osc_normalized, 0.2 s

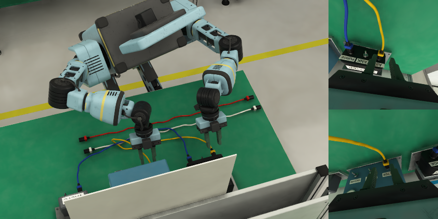R 640 -248 96, 46 -13 -88, 29 96 0, 36. L 703 15 95, 46 -8 -88, 19 98 1, 36. Base. Camera 1422 -661 1712, -49 30 -82, 51 86 1

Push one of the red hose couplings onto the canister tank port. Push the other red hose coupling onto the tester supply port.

[-0.148, -0.043, 0.127, 0.001, -0.003, -0.212, 0.35, -0.123, 0.122, 0.153, 0.000, -0.002, 0.211, 0.35, 0.000, 0.000, 0.000]
